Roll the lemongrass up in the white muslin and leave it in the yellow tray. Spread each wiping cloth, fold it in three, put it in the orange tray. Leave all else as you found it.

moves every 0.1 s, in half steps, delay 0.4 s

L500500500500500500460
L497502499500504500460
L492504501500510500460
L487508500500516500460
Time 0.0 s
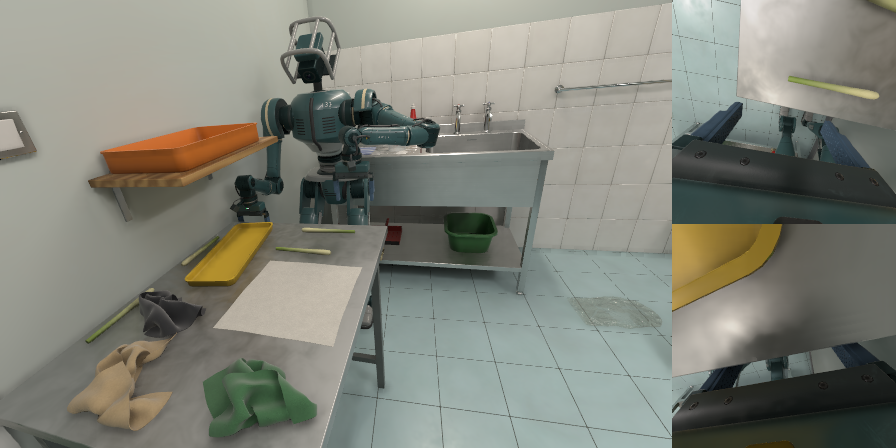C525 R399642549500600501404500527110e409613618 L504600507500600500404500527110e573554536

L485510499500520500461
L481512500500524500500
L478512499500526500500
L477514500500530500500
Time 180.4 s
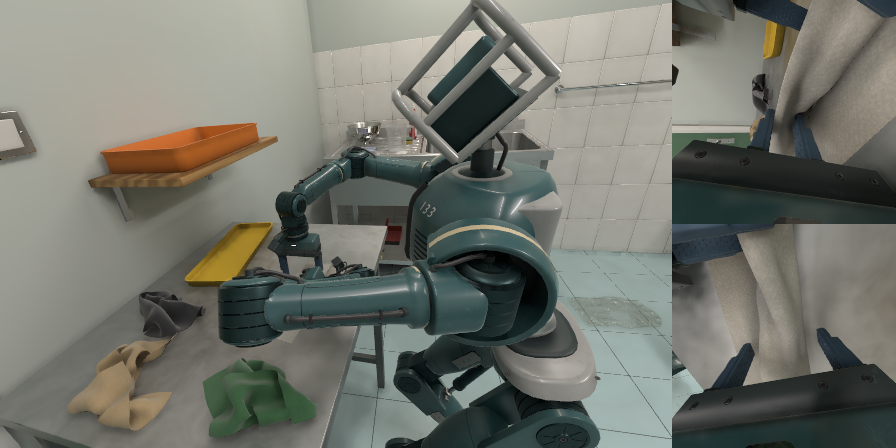C525 R463626427500600500404500527088e507563489 L452619401409531526530595492027e463568332

R500500500
hold
R500500500500500500496
hold
R500500500500500500496
hold
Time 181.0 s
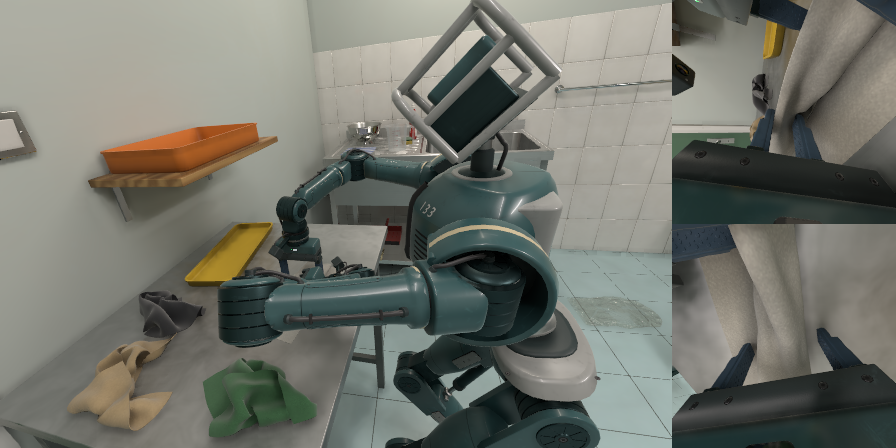C525 R463628427500600500404500527088e507564489 L452619401409531526530595492027e463568332

R500500500500500500496
hold
R500500500500500500496
hold
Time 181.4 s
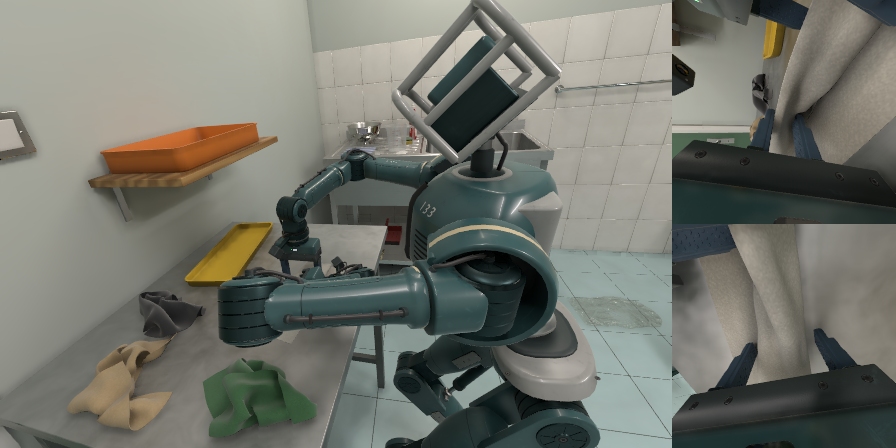C525 R463628427500600500404500527080e507564489 L452619401409531526530595492027e463568332

R500500500500500500496
hold
R500500500500500500496
hold
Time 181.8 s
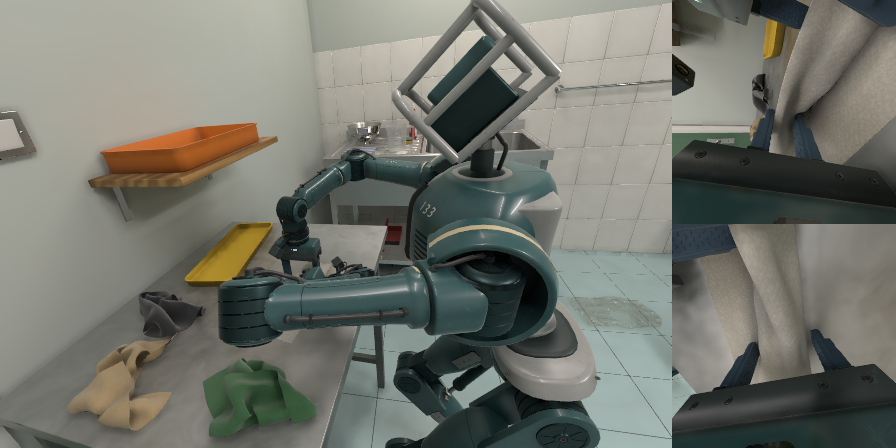C525 R463628427500600500404500527072e507564489 L452619401409531526530595492027e463568332

R500500500500500500496
hold
R500500500500500500496
hold
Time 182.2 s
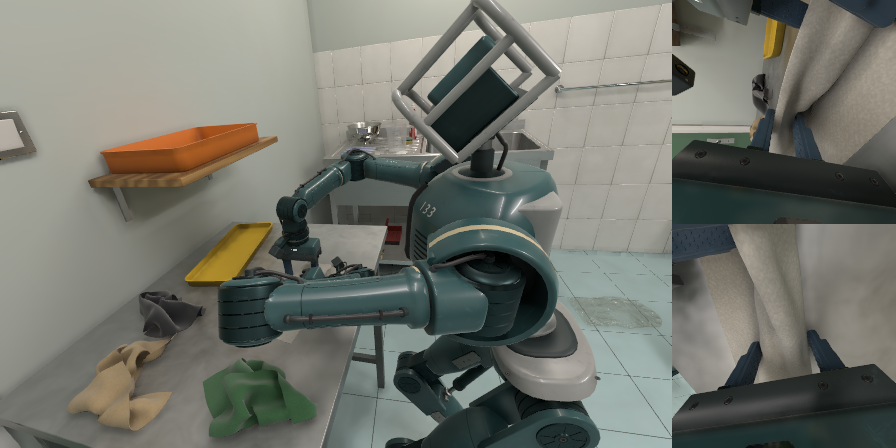C525 R463628427500600500404500527064e507564489 L452619401409531526530595492027e463568332

R500500500500500500496
hold
R500500500500500500496
hold
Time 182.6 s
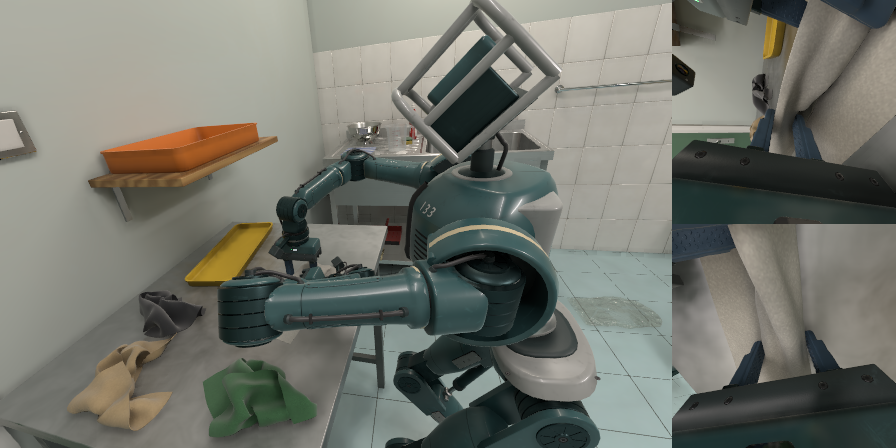C525 R463628427500600500404500527056e507564489 L452619401409531526530595492027e463568332

R500500500500500500496
hold
R500500500500500500496
hold
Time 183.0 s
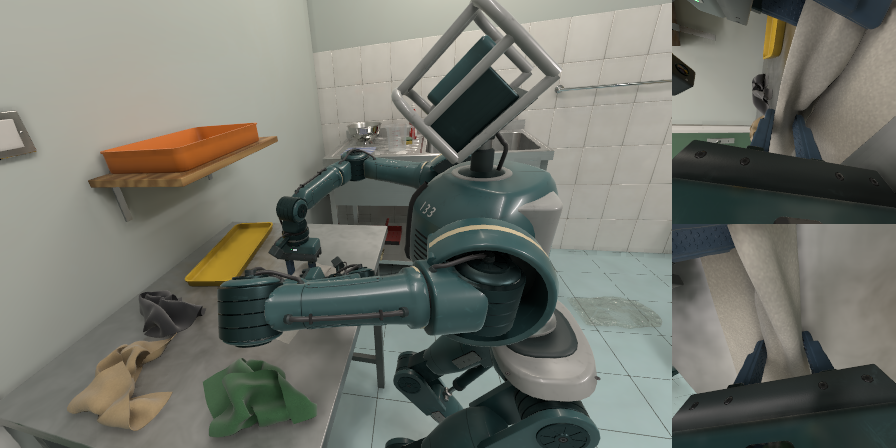C525 R463628427500600500404500527049e507564489 L452619401409531526530595492027e463568332

R500500500500500500496
hold
R500502500500500500496
hold
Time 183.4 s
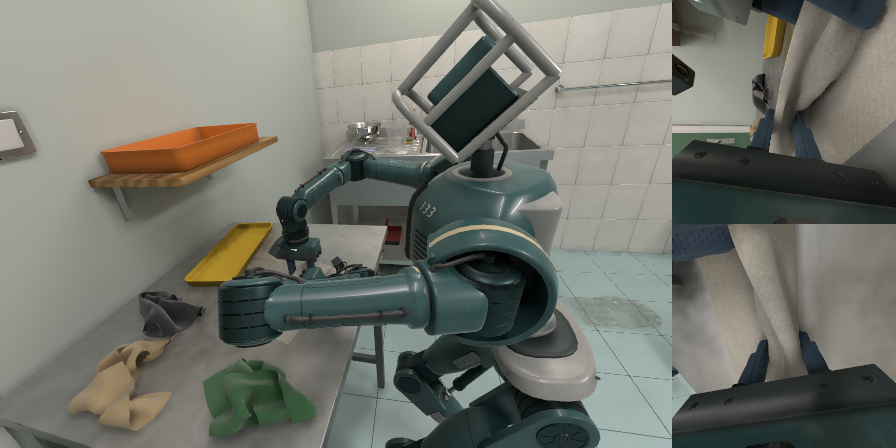C525 R463628427500600500404500527041e507564489 L452619401409531526530595492027e463568332

R500502500500500500496
hold
hold
R502500499500498500496
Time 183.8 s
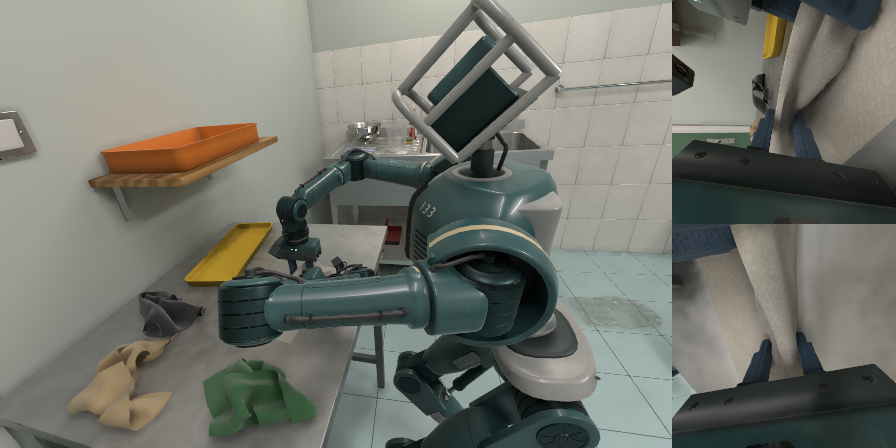C525 R463628427500600500404500527034e507564489 L452619401409531526530595492027e463568332

hold
hold
hold
hold
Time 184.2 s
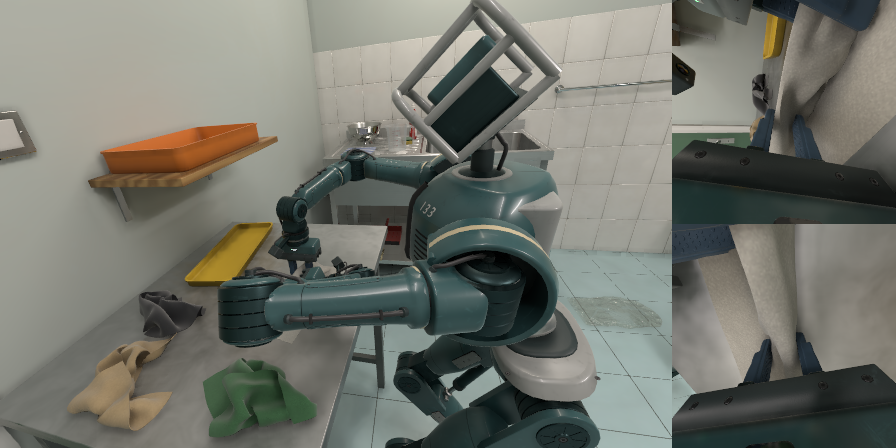C525 R463628427499600500404499527032e507564489 L452619401409531526530595492027e463568332

hold
hold
hold
hold
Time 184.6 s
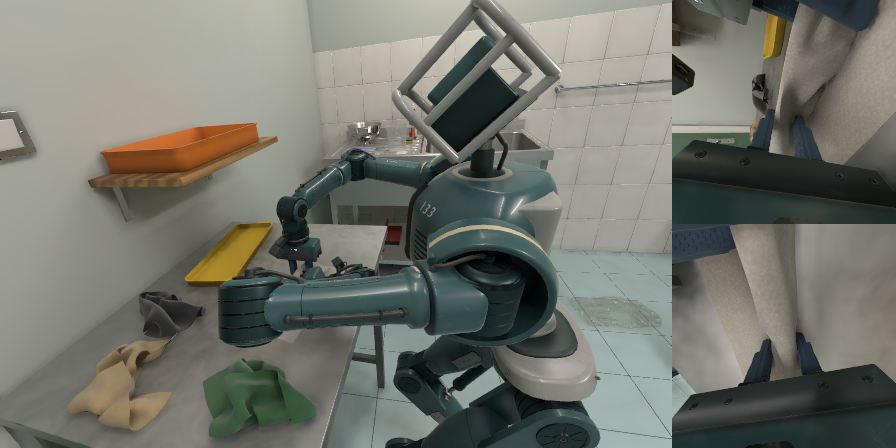C525 R463628427499600500404499527032e507564489 L452619401409531526530595492027e463568332

hold
hold
hold
hold
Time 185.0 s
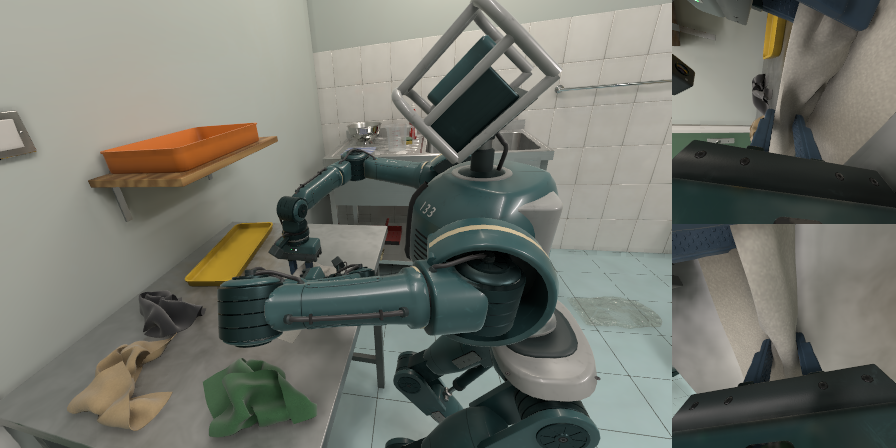C525 R463628427499600500404499527032e507564489 L452619401409531526530595492027e463568332

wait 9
L506500498500500500510
L515500495
R500502500500500500496 L523498494
L525496493499498503500
L525494493e500502519
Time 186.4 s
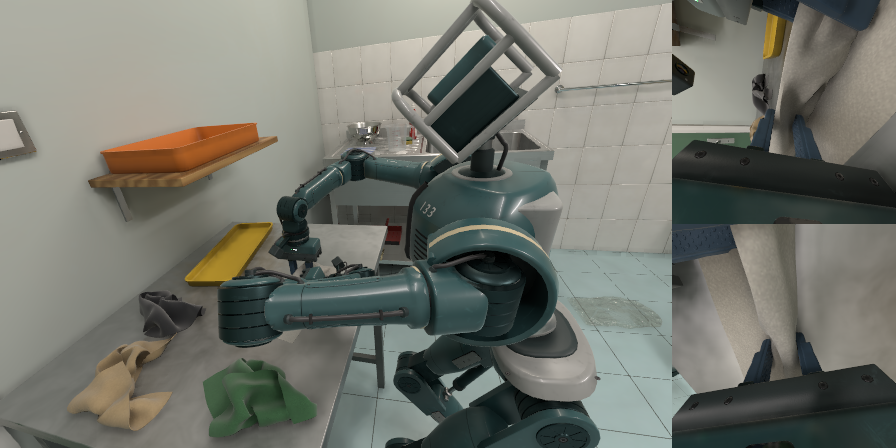C525 R463628427499600500404499527032e507564489 L452619400409531526530595492028e463568332

L525494493e499498515
L523494492
L517496494
L509496497
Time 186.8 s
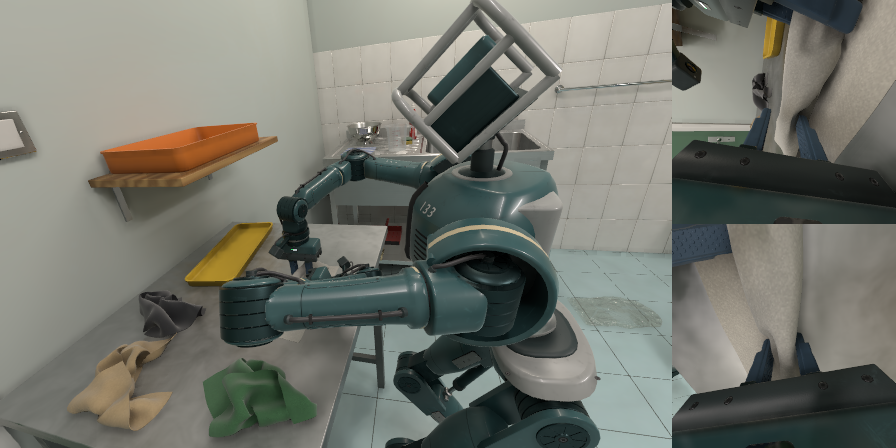C525 R464628427500600500404499527029e507564489 L458618399408531525529595492037e463569334

hold
hold
hold
hold
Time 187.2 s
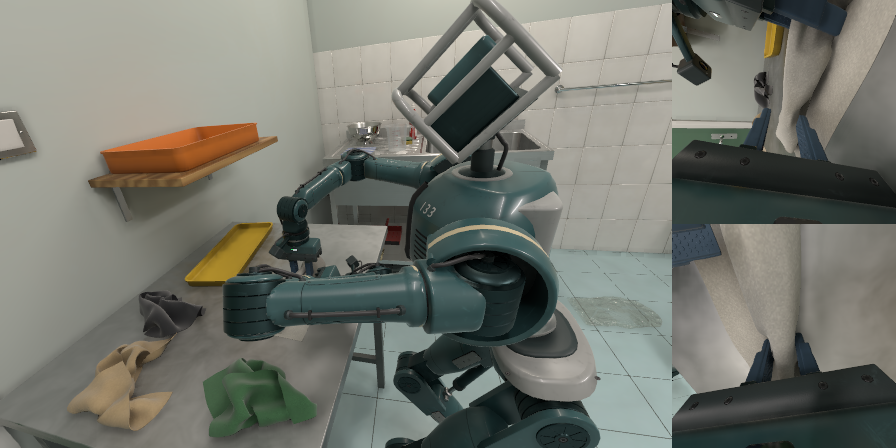C525 R464628427500600500404499527029e507564489 L462617398408530525529595492037e463570336

L498498501497500492540
L498496501497500484540
L500494500495500480540
L500494500494500477540
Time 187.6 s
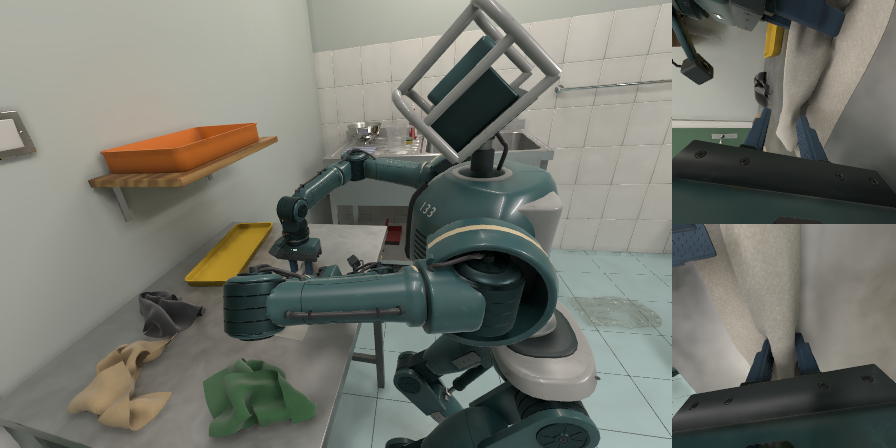C525 R464628427500600500404499527029e507564489 L462617398408530525529595492037e463570336

L500490500492500471533
L500488500491500467500
L500488500490502465500e506468462
L500490500490502463500
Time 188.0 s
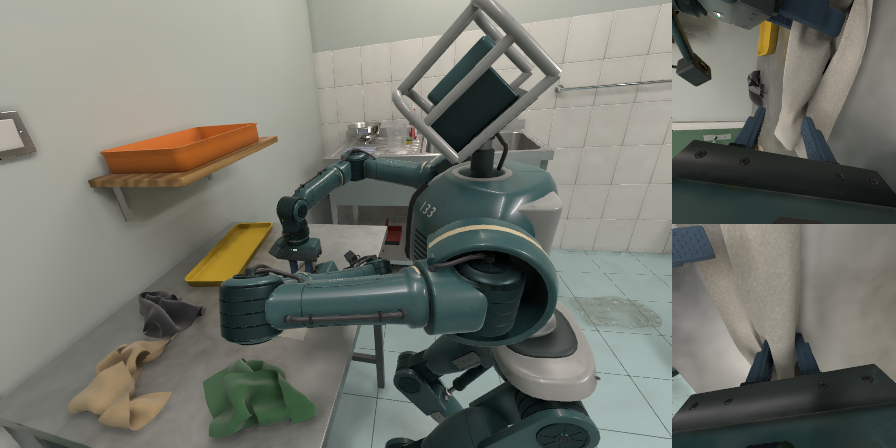C525 R464628427500600500404499527029e507564489 L462616398412541524540591489060e463567331

L496492501490500463500
L492498503490500463500
L488502502490500465500
L486504503490500465500
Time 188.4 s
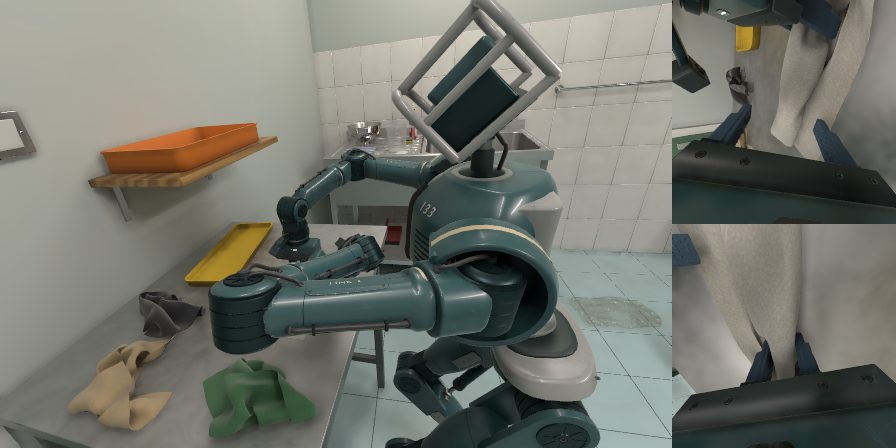C525 R464628427500600500404499527029e507564489 L462614398425563521560578483088e464561323

L487504505490500465500
L487502505490500463500
L487502505490500463500
L487502505490500465500
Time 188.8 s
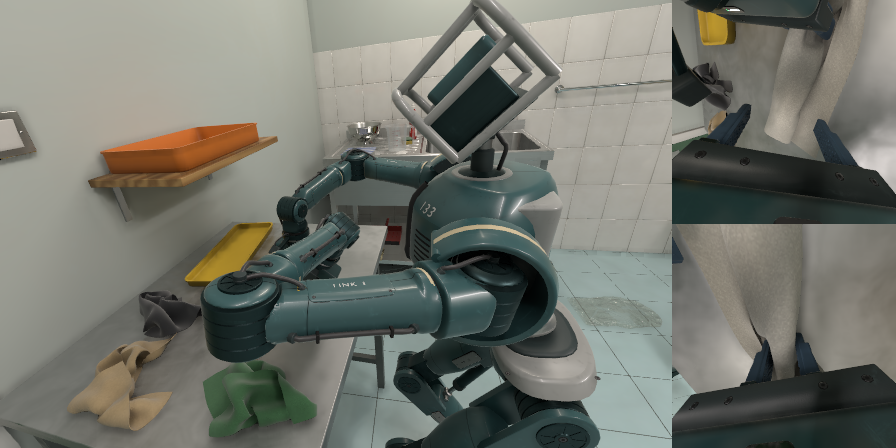C525 R464628427499600500404499527029e507564489 L460613398445582515579558478088e465560319

L487504505491500467500
L488504502491500467500
L494508502492500471500
L498514501492500475500
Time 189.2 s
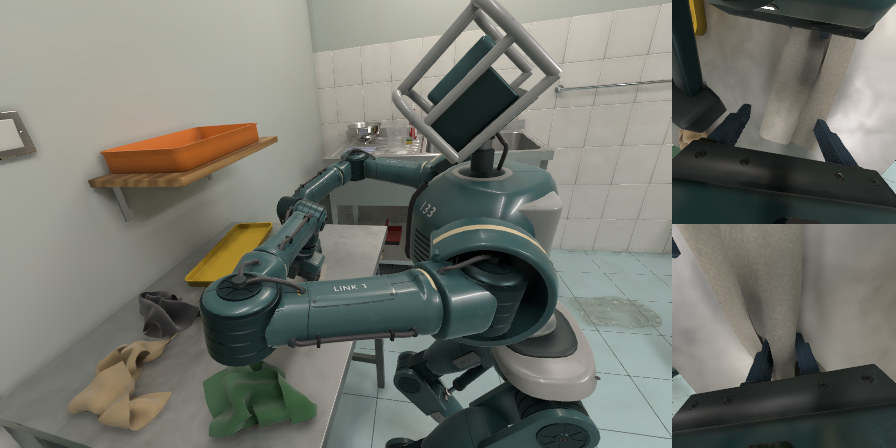C525 R464628427499600500404499527029e507564489 L457614399469595509591532474088e465561320

L498516501494500481500
L498514501495500487500
L500508500497500492500
hold
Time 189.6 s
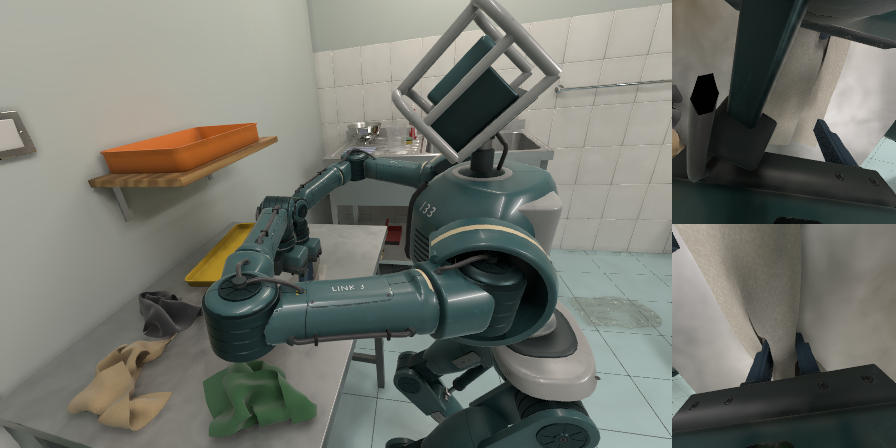C525 R463628427499600500404499527029e507564489 L455615400491600503596509473088e464563323

hold
hold
hold
hold
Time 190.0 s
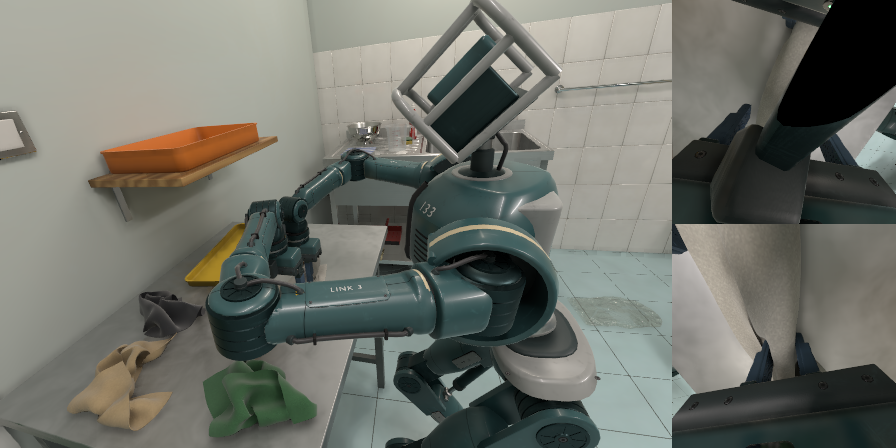C525 R463628427499600500404499527028e507564489 L455617400501600500596499473088e464565325

hold
hold
hold
hold
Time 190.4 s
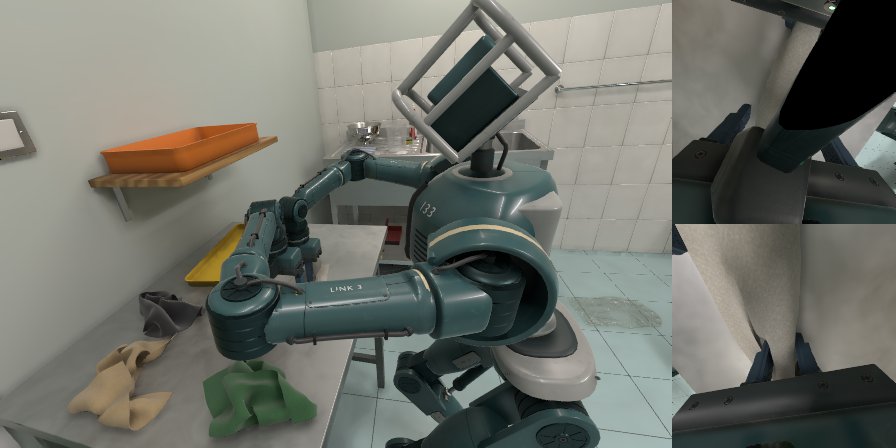C525 R464628427499600500404499527028e507564489 L455617400500600500596500473088e464565325

hold
hold
hold
hold
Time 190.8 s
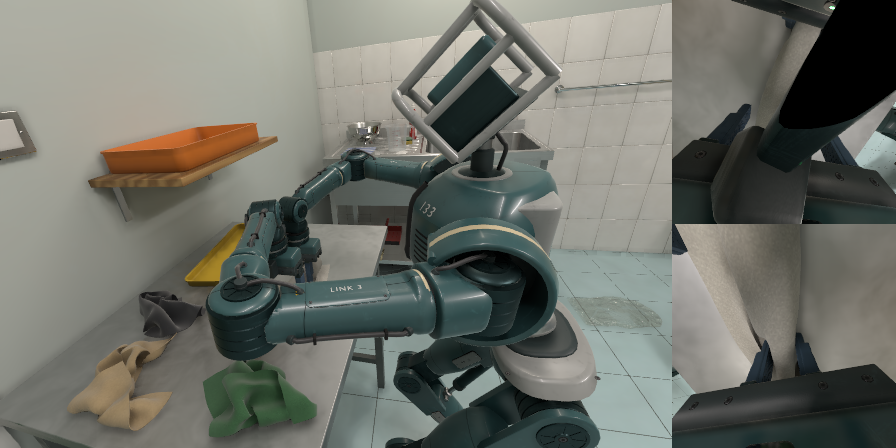C525 R464628427499600500404499527028e507564489 L455617400500600500596500473088e464565325

hold
hold
hold
hold
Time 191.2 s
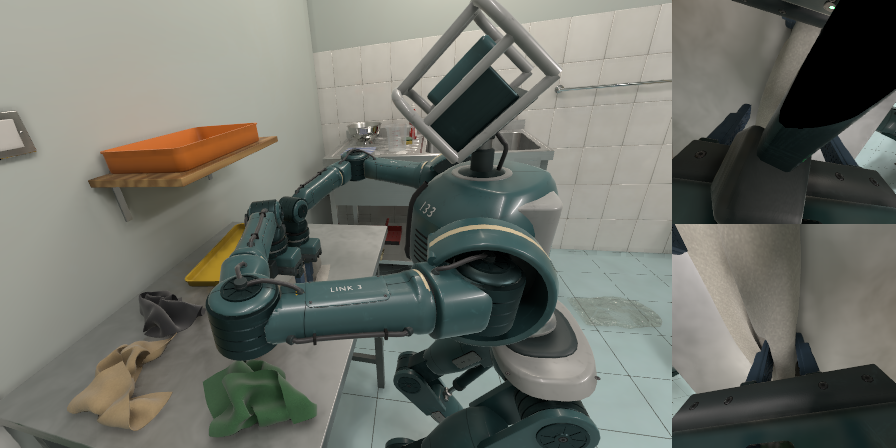C525 R464628427499600500404499527028e507564489 L455617400500600500596500473088e464565325

hold
hold
hold
hold
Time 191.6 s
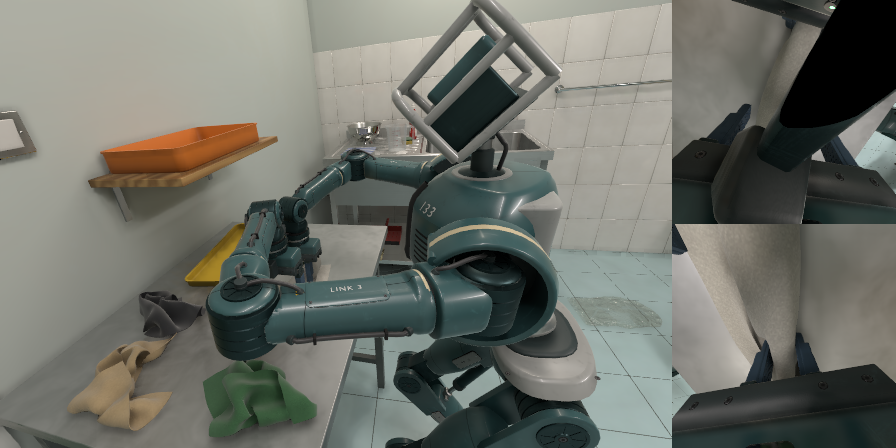C525 R464628427499600500404499527028e507564489 L455617400500600500596500473088e464565325

hold
hold
hold
hold
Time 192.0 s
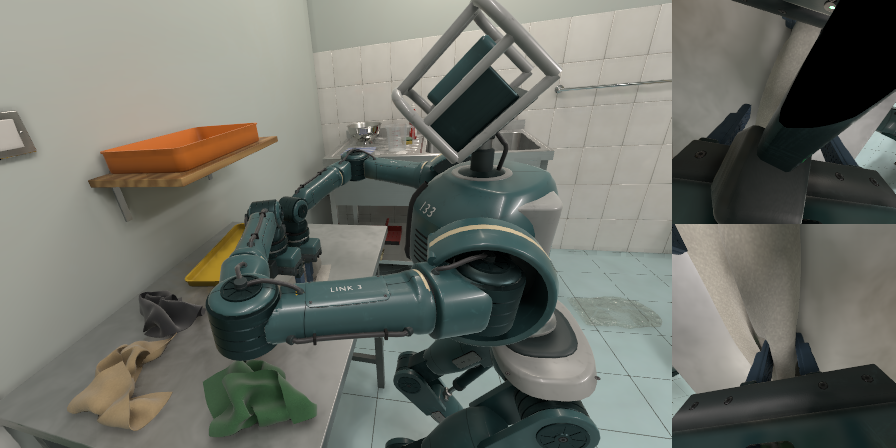C525 R464628427499600500404499527028e507564489 L455617400500600500596500473088e464565325

hold
hold
hold
hold
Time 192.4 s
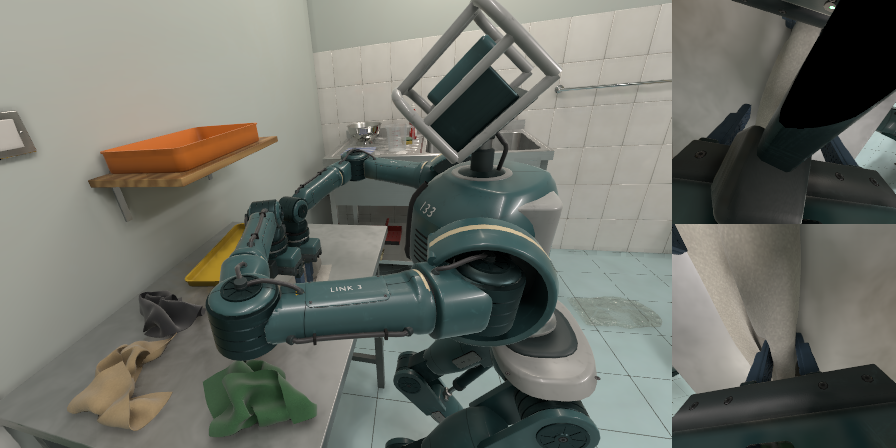C525 R464628427499600500404499527028e507564489 L455617400500600500596500473088e464565325

hold
hold
hold
hold
